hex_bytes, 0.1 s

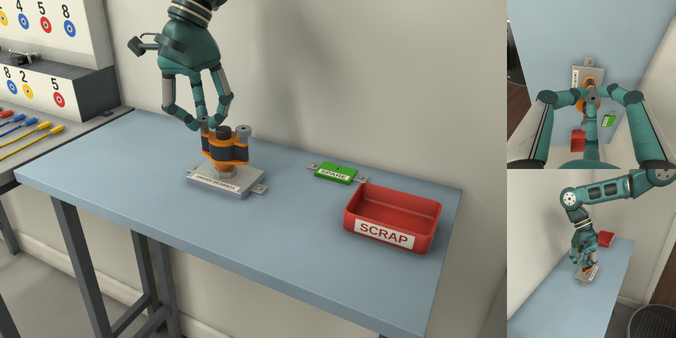R -86 284 626, 10 99 7, 77 -13 62, 18, tips 0 -16 151, 16 9 152, -15 9 152. Base. Camera 393, -1 52 85, 100 1 0

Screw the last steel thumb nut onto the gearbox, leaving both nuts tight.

8008008007FD7A8AA6F9B8008008007F47FE7F6800800800800800800
